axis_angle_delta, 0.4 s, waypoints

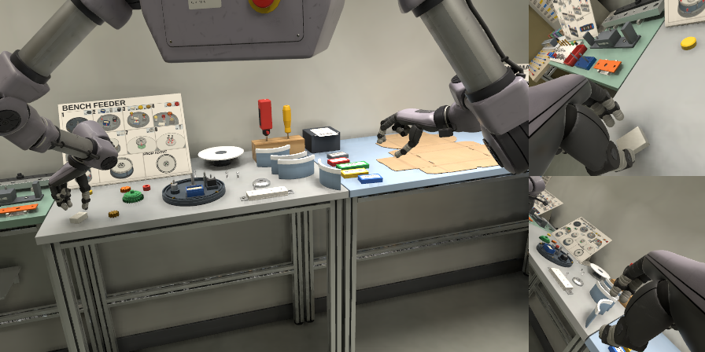R 430 -220 177, 25 51 -83, 37 74 56, 40, tips 15 19 124, 23 74 126, 5 75 125, -11 40 66, -27 38 60. L 219 611 48, 0 0 -100, 1 -100 0, 40, tips 15 -19 124, 23 -74 125, 5 -74 125, -11 -40 66, -27 -37 59. Base. Camera -702 -228 503, 90 28 -34, 28 -96 -6

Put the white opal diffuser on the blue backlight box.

right position: 0.0 0.0 0.0; gripper: 4.1; thumb: 0.0 -0.1 0.0; index: 0.0 0.0 0.0; middle: 0.0 0.0 0.0; ring: 0.0 0.0 -0.1; little: 0.0 0.0 0.0
left position: 0.1 -0.1 -2.8; rotation: 0.51 0.01 -0.86 0.1; gripper: 2.9; thumb: 0.1 -1.2 -0.2; index: 0.0 0.5 -0.1; middle: 0.0 0.5 -0.2; ring: 0.0 0.0 -0.2; little: 0.0 -0.1 -0.1
base: 0.0 0.0 0.0
